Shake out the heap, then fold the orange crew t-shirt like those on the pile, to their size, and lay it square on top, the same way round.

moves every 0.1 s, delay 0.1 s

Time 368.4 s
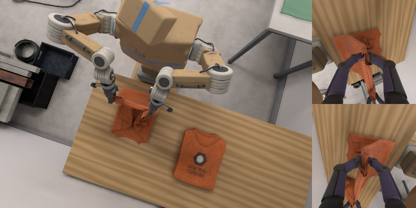C584 R440731287495595469514531594000t500490646i500506648e405658346 L494731269486595472456469416001t500512646i500495647e558658296

hold
hold
hold
hold
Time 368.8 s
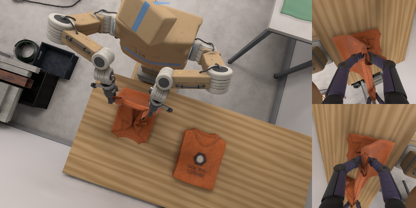C584 R440732286495595469514531594000t500490646i500506648e405658346 L494731269486595473456469416001t500512646i500495647e558658296

hold
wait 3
R498505493501500500500 L498505493501500500500
R495511485502500500500 L496511485502500499500
R493514480502500500500 L494515481
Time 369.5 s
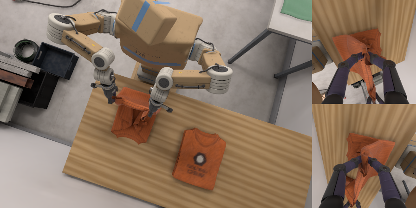C584 R440733284495595470514530594000t500490646i500506648e405660343 L493733267486595474456470416001t500512646i500495647e556660294

R494513481502500500500 L494514482502500499500
R494512483502500500500 L495513483502500499500
R494512483502500499500 L495513482501500499500
R494513482502499499500 L494513482501500499500
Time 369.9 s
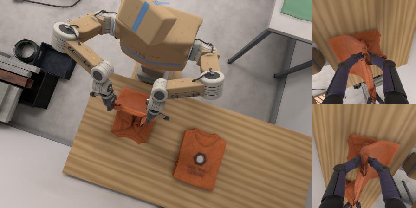C584 R437739276496597474514526596000t500490646i500506648e407665337 L491739258488597477455474415001t500512646i500495647e551665290

R494514482 L494514482502500499500
R494518482501500500500 L494518483
R495521483501500500500 L495521483501500500500
R495523484501500500500 L496523484501500500500
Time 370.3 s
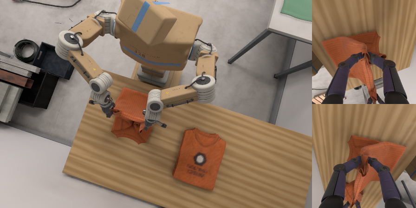C584 R434747268497597477513523596000t500490646i500506648e410671331 L488747250489597480454477414001t500512646i500495647e545671287

R495523485501500500500 L495523485501500499500
R495523485501500500500 L495523485
R495523484501500500500 L495523484501500500500
R495523484501500500500 L495523484501500500500
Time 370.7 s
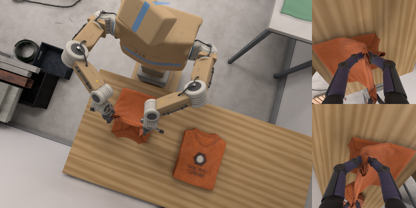C584 R432758260497598480513520597000t500490646i500506648e413679324 L485758243490598482454479414001t500512646i500495647e539679284

R495522485501500500500 L495523485501500499500
R496521488501500500500 L496521488
R497518492 L497518491500500500500
R498517493500500500500 L498517493500500500500
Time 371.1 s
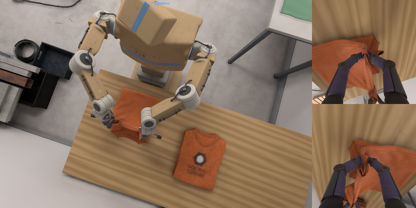C584 R430768254498598482513518597000t500490646i500506648e417687319 L483768237492598484454482413001t500512646i500495647e532687282

R498516493 L498516494
R498517493501500500500 L499517493501500500500
R498517494 L498517493
R497518494501500500500 L498518493500500499500
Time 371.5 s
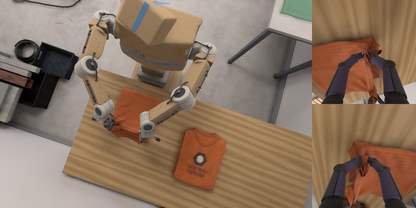C584 R429775250498599484513516598000t500490646i500506648e421694316 L482776233492599486454484413001t500512646i500495647e528694282

R497517494 L498517494500500499500
R498515496 L499515496
R499512498500500500500 L500512498500500500500
R500511499 L501511499
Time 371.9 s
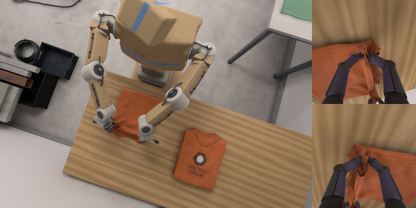C584 R428783247498599485513515598000t500490646i500506648e425702314 L481783230493599487453485413001t500512646i500495647e523702283

R499511500500501501500 L501511499
R499512500 L500512499500499500500
R499511499501500500500 L500511500501500500500
R500506501 L501506501
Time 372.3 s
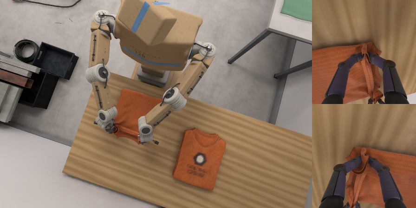C584 R427789246498599486514514598000t500490646i500506648e429708313 L481789229493599487454486412001t500512646i500495647e520708284

R501501502
hold
hold
hold
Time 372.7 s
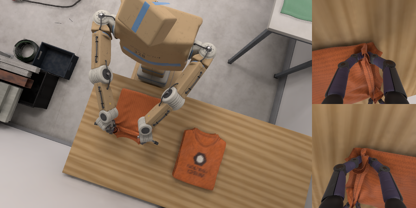C584 R427790245498599487514514598000t500490646i500506648e429709313 L480790228493599488453486413001t500512646i500495647e520709284

hold
R500498505
L503499503
hold
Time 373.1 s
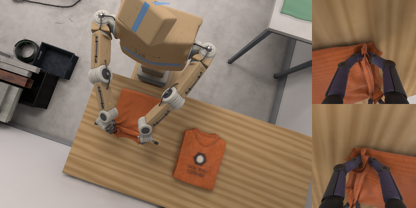C584 R427790246498599487514514598000t500490646i500506648e429709313 L481790228493599488453486413001t500512646i500495647e520709284

hold
hold
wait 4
R500499505 L502498504i500534477
R500499506t500519490i500472482 L503498505t500481490i500526483
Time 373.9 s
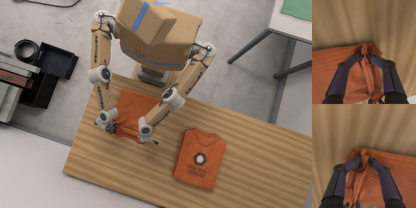C584 R427790246498599486514514598000t500490646i500506648e428708313 L481790229493599488453486413001t500512646i500495647e520708284

R500499506t500502496i500494493 L503499505500499499500t500497496i500504494
R500499506t500488499i500514498 L503499505t500511499i500484499
R501499506t500484500i500519499 L502498506t500514500i500480500
R501499505499500500500t500483502i500521501 L503498505t500515502i500479502
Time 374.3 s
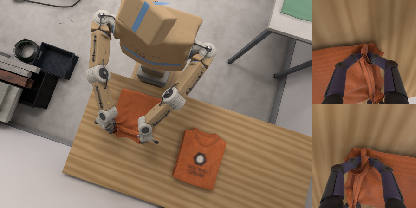C584 R427790247498599486514514598019t500480645i500516646e427707314 L481790230494599488454486412020t500521645i500484646e521707283

R500498502497500500500t500493501i500511501 L502498501498500501500t500506501i500490501
R498497498496500501500t500499500i500503500 L501497497496500502500t500501500i500497500
R498497495495500501500i500498500 L499497496495500503500i500501500
R498497495494500501500t500504499i500493499e494505499 L499497495495500503500t500497499i500504499
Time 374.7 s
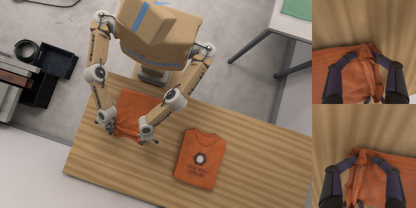C584 R427789245497598481513519597035t500474646i500526646e424705314 L481789228492598483454481413035t500526646i500474647e524705282

R497496495494500501500t500507498i500488497 L499497494495500503500t500494499i500509498
R497497495494500500500t500507498 L499496493495500503500t500494499i500510498e504504497
R497497494494500501500t500504500i500495499 L499496493494500503500i500506498e505506495
R497497493492500501500i500500501 L499497492493500503500t500504501i500494501e507503494
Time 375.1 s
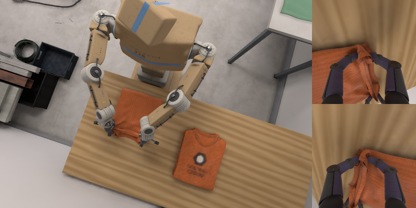C584 R426789242496596473513528595018t500481644i500515644e419705314 L479788224487596476455473415020t500520645i500483645e527705280

R497496492491500501500 L499497492493500504500i500492502
R497495493492500501500i500501501 L498495493493500504500
R498488497494500501500i500501501 L499488497494500503500
R501482501496500500500t500494501i500509501 L501483501496500502500
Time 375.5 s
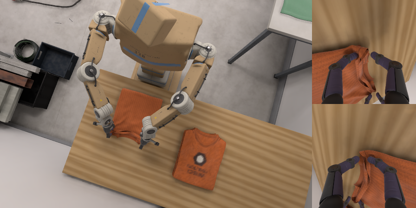C584 R424786238495592462513538592019t500481645i500517646e414703316 L478786220483593466457462418033t500525646i500476646e532703278

R501480504498500500500 L502480504498500501500
R501480504498500500500t500495501 L502479504498500501500
R501480504498500500500 L501479504
R501479506498500500500 L503479506499500501500
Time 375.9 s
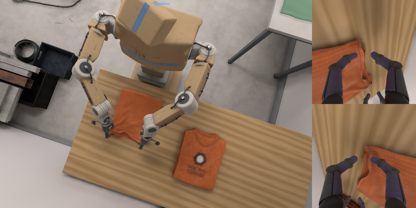C584 R425778239495591459513541590033t500475646i500525646e411697318 L479778221481591464457459419033t500525646i500475647e535697277

R505477518501500500500e490487506 L507478517501500500500
R509475531503500500500 L511476529503500499500
R510475536504500500500 L513475535504500498500
R511476538505500499500e493478511 L514476537505500497500
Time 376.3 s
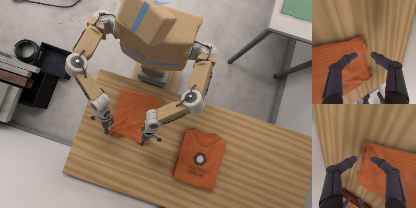C584 R427768249495592461513540591034t500475646i500525646e405689322 L482768231482592466457461418033t500525646i500475647e542687278

R511476538506500499500e496477512 L514476537505500497500
R510476537506500499500 L514476536505500497500
R510475537506500499500 L513475537505500497500
R510476537506500499500 L513476537505500497500e509479510
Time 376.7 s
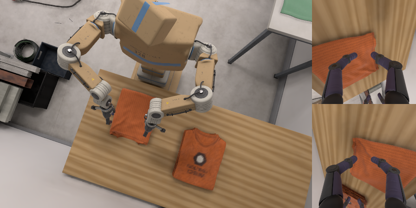C584 R432758264496594467513533593034t500475646i500525646e401680328 L488758246485595471456467416033t500525646i500475647e549678281

R510476537506500499500e502477514 L513476536505500497500
R510477535506500500500e504476515 L513477534505500497500
R507486523 L508486522504500498500
hold
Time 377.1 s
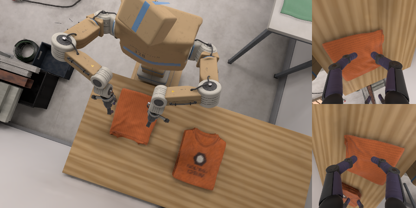C584 R436750278496596472513528595034t500475646i500525646e401671334 L493750259488596476455473415033t500525646i500475647e553671284

L500499501
R500499501
R500498502501500500500
hold
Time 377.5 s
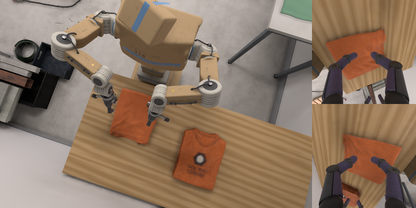C584 R436750278496596474513526596034t500475646i500525646e401671334 L492750259488597477455474415033t500525646i500475647e553671285

hold
L499499501
hold
hold
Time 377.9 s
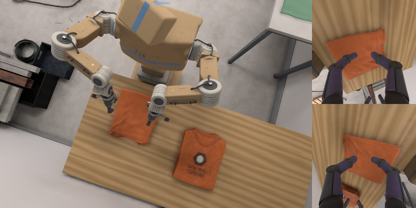C584 R435750278496597474513526596034t500475646i500525646e402671334 L492750259488597477455474415033t500525646i500475647e552671285

R501499502
hold
B496500500
B484499500
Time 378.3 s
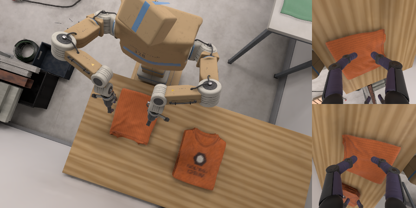C584 R436750278496597474513526596034t500475646i500525646e402671335 L492750259489597477455475415033t500525646i500475647e553671285

B472499500
B470499501
B478499501
hold
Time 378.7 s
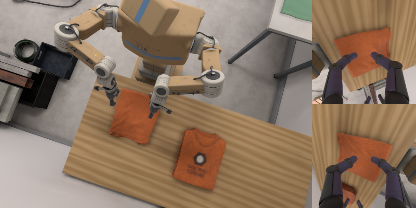C584 R439749290496596474513527596034t500475646i500525646e405671345 L496749272488596476455474415033t500525646i500475647e556671296

hold
hold
R501498502
L502496505
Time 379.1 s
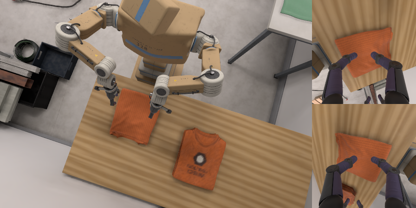C584 R439750289496597474513526596034t500475646i500525646e405671345 L495750270489597477455475414033t500525646i500475647e556671296

hold
hold
hold
hold
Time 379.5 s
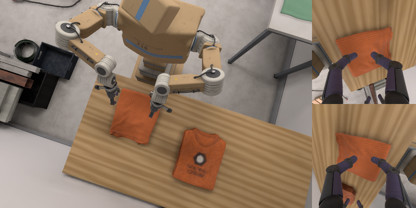C584 R439750289496597474513526596034t500475646i500525646e405671345 L496750271488597477455474414033t500525646i500475647e556671296

hold
R505512511499501500500t500492500i500508500 L504512512499499501500t500508500i500492500
R509525520498503500500 L507526521499498501500
R511531524498503500500 L508532525498497501500i500493500
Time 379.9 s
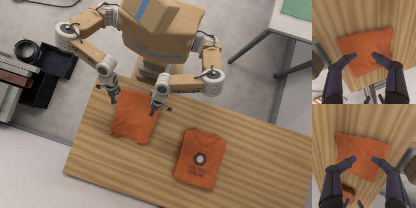C584 R441756293496596473515527595045t500469646i500531646e404673344 L497755275488596476456473414044t500531646i500470647e557673294

R511531524499503500500 L507531526498497501500
R510531524499503500500t500499500 L507531526499497501500
R510531523498503500500 L508531525499497501500
R510530523498503500500 L508531525499497501500
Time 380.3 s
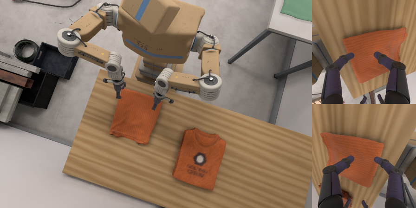C584 R445769302494595471519530594050t500467646i500533646e404679340 L500769285488595473461470413049t500533646i500467647e554679291

R510530523498503501500 L507531525498498501500
R506528517495502502500e516514486 L505528518495499502500e479514498
R503526509492500502500e517514487 L504525510492499503500
R502523506490500502500 L503523506491500504500
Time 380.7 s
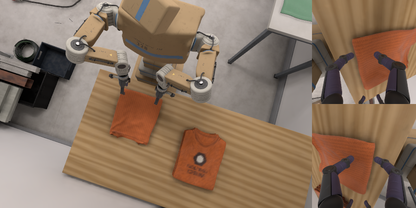C584 R448782309491593464521537591050t500467646i500533646e411686334 L502782292486593466464463414049t500533646i500467647e545686290

R502522506490500502500e525514487 L502522505491500504500e472514505
R502517504e521509492 L501517504494500502500e476508507
R501511502497500501500e512505495 L500511502497500501500e486505504
R500508501498500500500e506506497 L500509501498500501500e492506501
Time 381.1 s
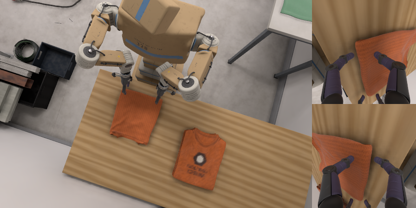C584 R448790310489589455520546587050t500467646i500533646e420690330 L502790293482589458466454418049t500533646i500467647e535690293

R500508501 L501508500
R500505501 L501504501
hold
hold
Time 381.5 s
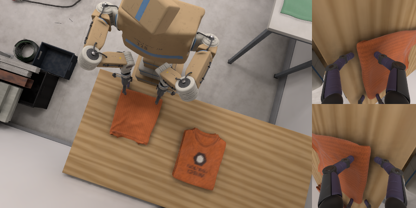C584 R448792310490588455520547586050t500467646i500533646e421692329 L503792293482588457466453419049t500533646i500467647e534692293

L500499501
hold
R501498500
R501498499
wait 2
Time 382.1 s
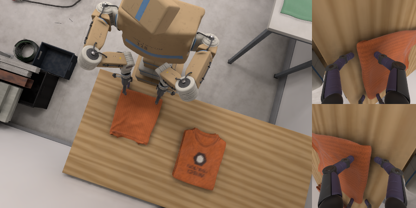C584 R448792309490589455520547586050t500467646i500533646e421692329 L502792293482588457466453419049t500533646i500467647e534692293

hold
R500500500t500505500i500495500 L500499501t500495500i500505500
R500501500 L500500500
R500501499t500505500 L500501499t500495500i500505500
R500500499t500506500i500495500 L500500499t500495500i500505500
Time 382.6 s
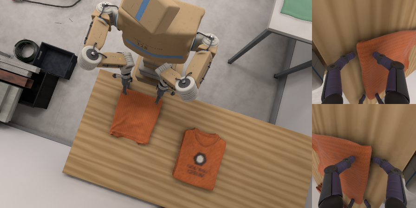C584 R448793309490589455520546586041t500471646i500529646e421692329 L502793292482588457466453419040t500529646i500471647e534692292

R499500499t500506500i500495500 L500500499t500495500i500505500
R499500499t500506500 L500500500t500495500i500505500
R500501499t500506500i500495500 L500501500t500495500i500505500
R500501500t500506500i500496500 L499501499t500495500i500505500
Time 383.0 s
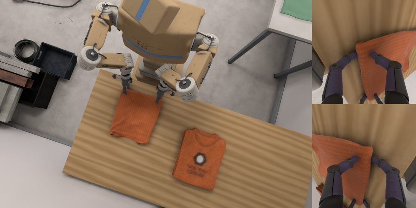C584 R448794308490589455520547586029t500479646i500524646e420693329 L502794291482588457466453419028t500522646i500477647e535693292

R500501500t500506500i500496500 Lt500495500i500505500
R500500499t500506500i500496500 L500500499t500495500i500505500
R500500499t500506500i500495500 Lt500495500i500505500
R500501499t500506500 L500501500t500495500i500505500
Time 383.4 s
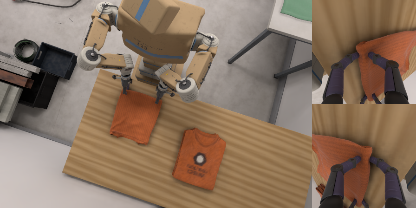C584 R447794307490589455520546586017t500486647i500520646e419694329 L502794291482588457466453419018t500517646i500482647e535694291

R500501499t500506499i500495500 L500501499t500495500i500506500
R500501499t500506499i500495500 Lt500494500i500506500
R500501500t500506499i500495500 L500500499t500494499i500507499
R500501500t500506500i500494500 L499501499t500493499i500508499
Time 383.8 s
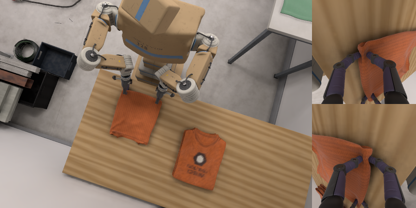C584 R447795306490589455520547586009t500490647i500516647e419695328 L502795290482588457466453419010t500513647i500485648e536694291

Rt500506500i500494500 Lt500493499i500508499
R500500500t500503499i500498500 Lt500498499i500505499
Rt500513494i500484494 Lt500488495i500517493
Rt500523488i500470485 Lt500479489i500531483
Rt500528483i500462477 Lt500472484i500539474
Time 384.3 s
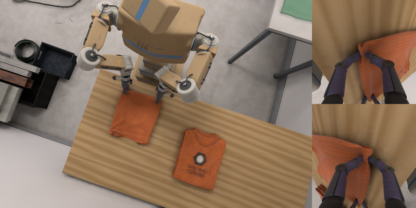C584 R447795306490588454520547586004t500493647i500513647e419695328 L501795290482588457466453419005t500510647i500488648e536695291

hold
hold
Li500538476
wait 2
R500494502 L500493501
R500488502 L500487501501500500500
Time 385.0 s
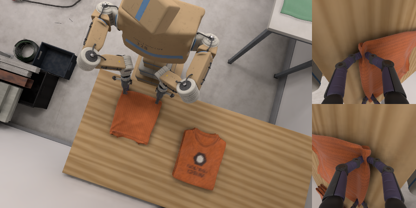C584 R447795306490588454520547586001t500494646i500512646e419694329 L501795290482588457466453419003t500509646i500489647e536694291

R500485501501500500500 L500484500
R501484501 L500484500501501499500
R501484501501500500500 L500484501501501499500
R500484501 L500484501501500499500
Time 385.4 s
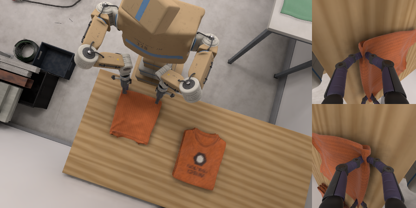C584 R447789306490589455520546587001t500494646i500512646e417689331 L501789289482589458465455418003t500509646i500489647e540688291

R500484501502500500500 L500485500
R500483501 L500484500501500499500
R501480501501500500500 L500480501502500499500
R501476502502500500500 L501475501
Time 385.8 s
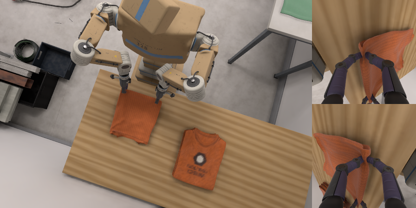C584 R447782306490590457520544588001t500494646i500512646e415683334 L501782289483590460464456417003t500509646i500489647e543683292

R501473502 L501473501502500500500
R501473502502500500500e493480514 L500473502502500499500
R501474502502500500500e493481514 L500473502502500499500
R500473502502500499500e492483515 L501473501
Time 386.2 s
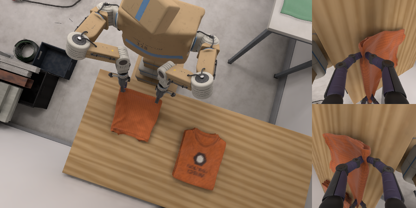C584 R447772306490591460520542589001t500494646i500512646e412675340 L501771289484591462464459416003t500509646i500489647e550675295

R500472502502500499500 L500473501502500499500
R501473502 L500474501e513484509
R501473502502500500500 L500473501502500499500
R501475502 L501475502
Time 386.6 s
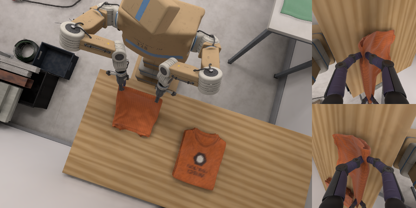C584 R447761307491592462520539590001t500494646i500512646e409668346 L501760289485592464464461415003t500509646i500489647e555668299

R501485502501500500500 L501484502
R500494501 L500493501
hold
R500499501
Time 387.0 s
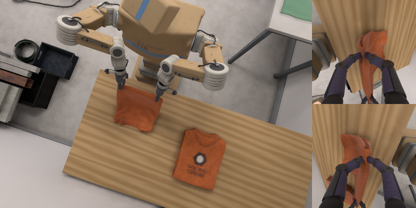C584 R447755307491593463520538590001t500494646i500512646e409666348 L501755290485593465464462415003t500509646i500489647e557666300

hold
hold
hold
hold
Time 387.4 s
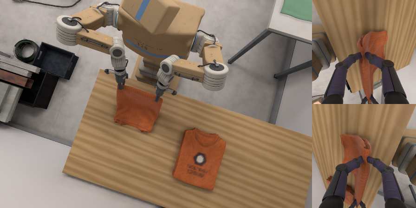C584 R447755307491593463520538590001t500494646i500512646e409666348 L501755290485593465464462415003t500509646i500489647e557666300

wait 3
R501488502 L501489502
R501477503 L501478503
R502473505499501500500 L502473505
R502474505 L502473505499500500500
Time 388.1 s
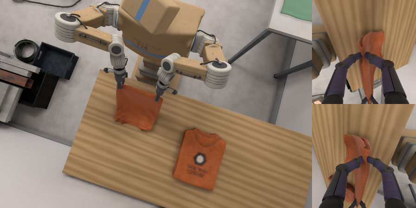C584 R448748308491592463521538590001t500494646i500512646e408662352 L502748290485593465464462415003t500509646i500489647e560662303

R501474504 L501474504
R501473504499500500500 L501474503
R501473504 L501474504
R501474504 L501474505499500500500
